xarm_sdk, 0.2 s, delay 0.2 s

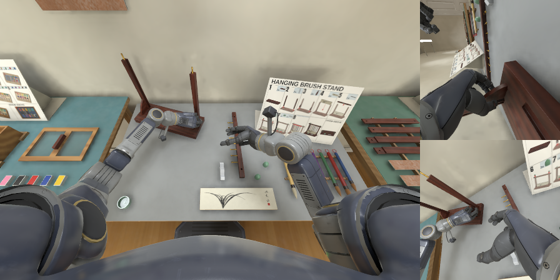R 405 -66 220, 9 88 -46, 83 -32 -45, 82, tips 15 -2 125, 24 95 126, 7 95 125, -10 40 66, -21 39 60. L 621 83 68, 74 -27 -61, 35 94 1, 20, tips 15 -29 124, 24 -64 126, 6 -65 125, -10 -41 59, -22 -41 54. Base. Head 0 57. Camera 103 0 675, 54 0 -84, 0 -100 0
right.set_servo_cartesian([405.0, -66.3, 220.1, -135.3, -50.1, 31.7])
right.set_gripper_position(730)
right.move_thumb(15.2, -2.1, 124.6)
right.move_index(23.7, 95.3, 125.6)
right.move_middle(6.5, 95.5, 125.3)
right.move_ring(-9.8, 40.2, 66.1)
right.move_little(-20.9, 38.6, 59.9)
left.set_servo_cartesian([620.7, 83.0, 68.1, 179.0, 52.1, 159.0])
left.set_gripper_position(180)
left.move_thumb(14.8, -29.3, 124.3)
left.move_index(24.1, -64.5, 125.6)
left.move_middle(5.8, -64.7, 125.4)
left.move_ring(-10.4, -41.3, 59.5)
left.move_little(-22.1, -40.5, 53.8)
base.move(0.0, 0.0, 0.0)
head.move(0.0, 57.3)

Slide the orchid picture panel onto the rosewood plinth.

right.set_servo_cartesian([404.9, -66.3, 220.1, -135.3, -50.1, 31.8])
right.set_gripper_position(732)
right.move_thumb(15.4, -2.2, 124.6)
right.move_index(23.6, 95.5, 125.6)
right.move_middle(6.5, 95.7, 125.3)
right.move_ring(-9.9, 40.4, 65.8)
right.move_little(-20.8, 39.1, 59.7)
left.set_servo_cartesian([615.7, 84.9, 72.9, 179.0, 52.1, 159.0])
left.set_gripper_position(282)
left.move_thumb(14.8, -23.2, 124.2)
left.move_index(24.1, -70.7, 125.6)
left.move_middle(5.8, -70.1, 125.4)
left.move_ring(-10.4, -40.5, 64.7)
left.move_little(-21.5, -39.4, 58.3)
head.move(0.0, 57.2)
